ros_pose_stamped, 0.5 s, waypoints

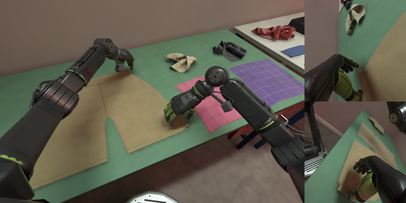R 431 -67 865, 1 1 -100, -39 92 1, 61, tips 14 8 123, 22 86 126, 3 82 126, -13 85 122, -28 86 109. L 731 228 865, 24 26 -94, -70 71 2, 62, tips 10 -7 121, 27 -84 129, 2 -84 127, -13 -85 122, -29 -84 110. Base. Head 6 51. Camera 100 9 1376, 63 7 -78, 11 -99 0
right_pose: {position: {x: 0.4305, y: -0.0672, z: 0.8653}, orientation: {x: -0.199, y: 0.980, z: 0.005, w: 0.007}}
right_gripper: {position: 0.0608}
right_thumb: {thumb_x: 0.0140, thumb_y: 0.0080, thumb_z: 0.1233}
right_index: {index_x: 0.0221, index_y: 0.0857, index_z: 0.1263}
right_middle: {middle_x: 0.0034, middle_y: 0.0817, middle_z: 0.1256}
right_ring: {ring_x: -0.0127, ring_y: 0.0846, ring_z: 0.1216}
right_little: {little_x: -0.0279, little_y: 0.0859, little_z: 0.1095}
left_pose: {position: {x: 0.7311, y: 0.2279, z: 0.8650}, orientation: {x: -0.372, y: 0.911, z: 0.076, w: 0.162}}
left_gripper: {position: 0.0622}
left_thumb: {thumb_x: 0.0101, thumb_y: -0.0068, thumb_z: 0.1213}
left_index: {index_x: 0.0269, index_y: -0.0840, index_z: 0.1292}
left_middle: {middle_x: 0.0017, middle_y: -0.0839, middle_z: 0.1269}
left_ring: {ring_x: -0.0134, ring_y: -0.0847, ring_z: 0.1220}
left_little: {little_x: -0.0289, little_y: -0.0836, little_z: 0.1105}
base: {forward: 0.0000, left: 0.0000, turn_left: 0.000}
head: {pan: 0.109, tilt: 0.884}

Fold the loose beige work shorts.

right_pose: {position: {x: 0.4339, y: -0.0602, z: 0.8546}, orientation: {x: -0.199, y: 0.980, z: 0.006, w: 0.008}}
right_gripper: {position: 0.0629}
right_thumb: {thumb_x: 0.0150, thumb_y: 0.0080, thumb_z: 0.1243}
right_index: {index_x: 0.0207, index_y: 0.0854, index_z: 0.1251}
right_middle: {middle_x: 0.0034, middle_y: 0.0851, middle_z: 0.1251}
right_ring: {ring_x: -0.0127, ring_y: 0.0851, ring_z: 0.1215}
right_little: {little_x: -0.0276, little_y: 0.0874, little_z: 0.1090}
left_pose: {position: {x: 0.7251, y: 0.2326, z: 0.8589}, orientation: {x: -0.340, y: 0.927, z: 0.074, w: 0.137}}
left_gripper: {position: 0.0631}
left_thumb: {thumb_x: 0.0151, thumb_y: -0.0080, thumb_z: 0.1243}
left_index: {index_x: 0.0211, index_y: -0.0857, index_z: 0.1253}
left_middle: {middle_x: 0.0028, middle_y: -0.0855, middle_z: 0.1262}
left_ring: {ring_x: -0.0127, ring_y: -0.0859, ring_z: 0.1218}
left_little: {little_x: -0.0287, little_y: -0.0873, little_z: 0.1096}
base: {forward: 0.0001, left: -0.0001, turn_left: 0.000}
head: {pan: 0.108, tilt: 0.886}
